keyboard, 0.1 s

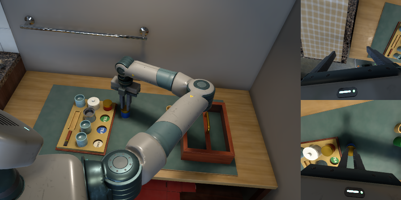R -50 943 827, 0 100 0, 93 0 -38, 20. L -678 735 718, 0 100 0, 96 0 27, 128. Base. Camera 1015, 6 73 68, 100 -8 0

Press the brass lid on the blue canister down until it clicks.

R> r4
